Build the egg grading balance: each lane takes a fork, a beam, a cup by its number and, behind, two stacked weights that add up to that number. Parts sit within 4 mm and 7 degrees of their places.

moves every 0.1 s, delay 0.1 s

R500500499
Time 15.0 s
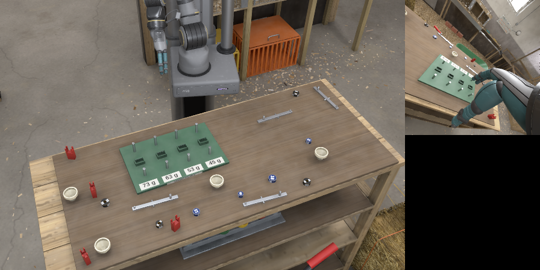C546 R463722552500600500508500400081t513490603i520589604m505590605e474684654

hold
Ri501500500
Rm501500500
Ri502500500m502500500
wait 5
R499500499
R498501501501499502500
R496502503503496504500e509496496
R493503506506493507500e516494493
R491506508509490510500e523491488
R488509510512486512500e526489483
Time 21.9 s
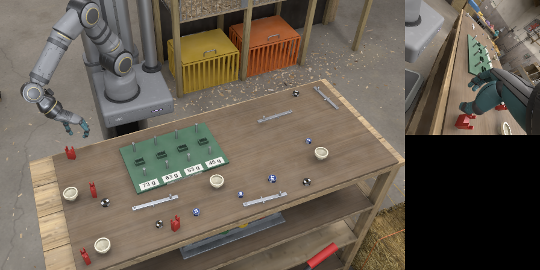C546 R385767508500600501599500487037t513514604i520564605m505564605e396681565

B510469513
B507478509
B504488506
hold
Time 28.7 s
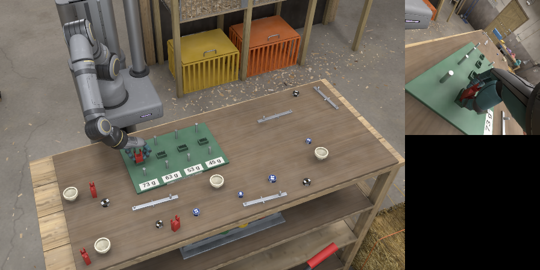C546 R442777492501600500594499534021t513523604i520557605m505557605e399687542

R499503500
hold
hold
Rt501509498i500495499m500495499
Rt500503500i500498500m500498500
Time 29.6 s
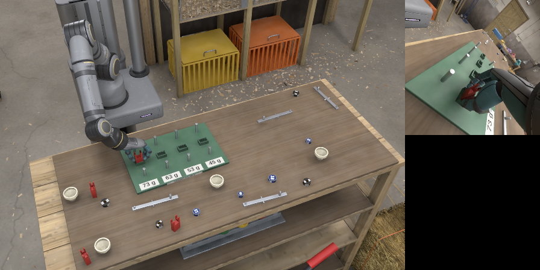C546 R442778492501600500594499534026t512521604i520559605m506559605e399687542

R500492500t500494500i500505500m500506500
R500483500i500505500m500505500
R499470499500501500500t500495500m500503500
R496460496500504500500
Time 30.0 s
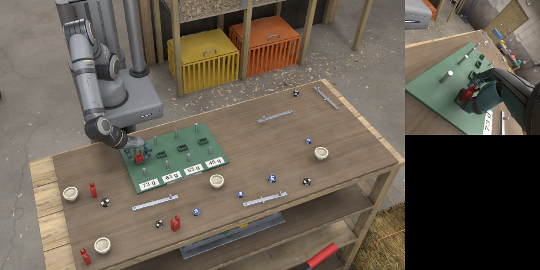C546 R442774492501600500594499534035t512516604i520563605m506564605e400686544

R489462486500514500500
R481471475500526500500
R472483465500539500500
R465492459500547500500
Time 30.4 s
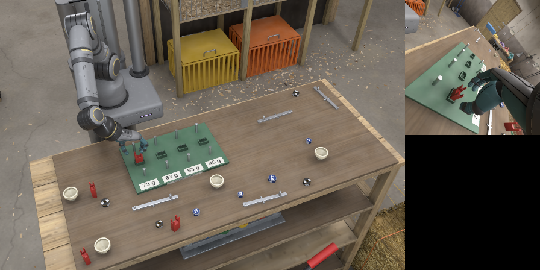C546 R437764486501600500599499514037t512515604i520564605m506564605e399683549

R461496457500552500500
R459498458500555500500
R458499459500556501500
R458499462500556501500
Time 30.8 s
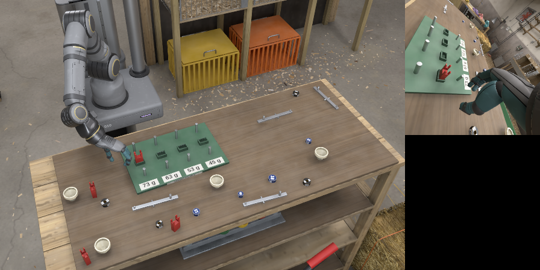C546 R425763473501600500591499460037t512515604i520564605m506564605e398682551

R459500465500556501500
R460500468500555500500
R463504473500552500500
R468508478499546500500
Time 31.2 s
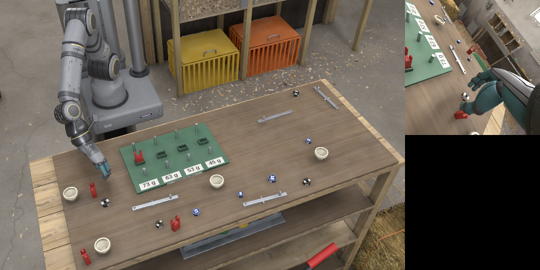C546 R413763463500600501555501416037t512515604i520564605m506564605e399681553

R477512484499533500500
R486514490499521500500
R493511495
hold
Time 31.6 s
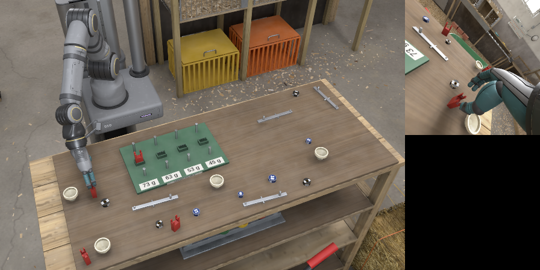C546 R407767459501600500528500404037t512515604i520564605m506564605e401682552

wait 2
R500501500
hold
R500501500
R500505500
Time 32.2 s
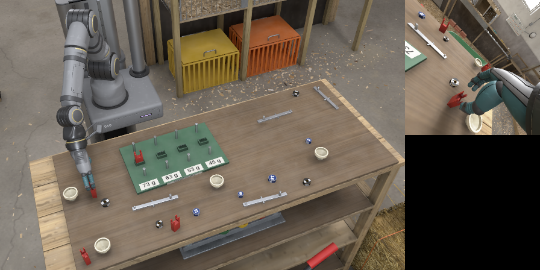C546 R407768459500600500527500404037t512515604i520564605m506564605e401682551

R500512500500501501500
R500523500
R500531500
R500531500
